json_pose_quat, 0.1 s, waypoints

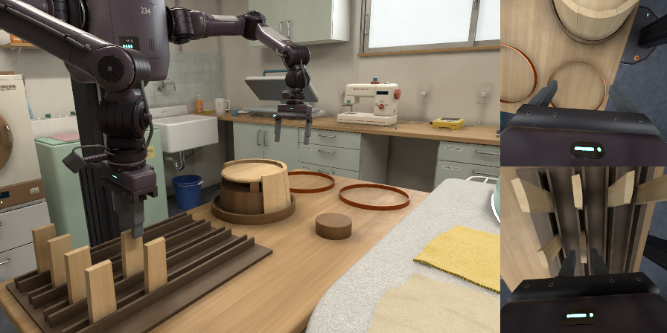R 492 -340 129, -11 1 -99, -99 10 11, 30. L 450 357 172, 1 -21 -98, -100 -4 0, 100. Base. Camera 1026 -700 401, -56 79 -26, 82 57 -3
{"right": {"position": [0.492, -0.340, 0.129], "rotation": [0.036, 0.669, -0.741, -0.041], "gripper": 0.030}, "left": {"position": [0.450, 0.357, 0.172], "rotation": [0.075, 0.717, -0.689, 0.076], "gripper": 0.100}, "base": [0.000, 0.000, 0.000]}

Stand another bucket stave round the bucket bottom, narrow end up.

{"right": {"position": [0.493, -0.340, 0.129], "rotation": [0.034, 0.669, -0.741, -0.040], "gripper": 0.000}, "left": {"position": [0.450, 0.356, 0.172], "rotation": [0.070, 0.716, -0.689, 0.080]}, "base": [0.000, 0.001, 0.000]}
